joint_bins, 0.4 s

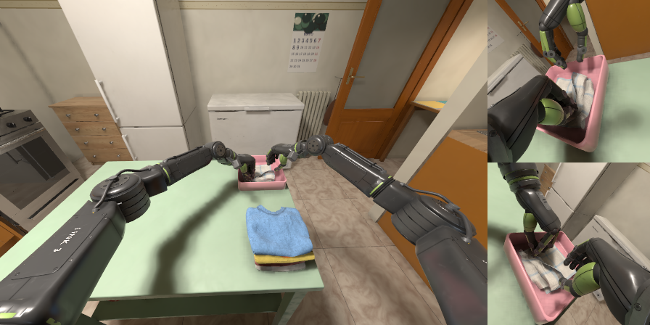R joints 75 31 -68 67 86 -46 -12, 672 -110 890, 16 23 -96, 74 62 27, 24, tips 15 27 124, 21 66 125, 4 66 125, -12 67 122, -27 69 110. L joints 81 14 -87 51 107 -40 -23, 660 -15 839, 4 -23 -97, -63 75 -20, 0, tips 13 -47 122, 22 -51 126, 2 -52 128, -12 -47 122, -28 -49 109. Torso joints 324. Base. Camera 112 2 1308, 81 2 -58, 2 -100 0

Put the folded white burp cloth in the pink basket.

126 126 131 124 131 131 124 53 128 131 128 128 126 128 128 124 128 128 124 128 128 124 128 128 128 128 128 128 128 128 0 128 128 128 128 128 128 128 128 128 128 128 128 128 128 128 128 128 128 128
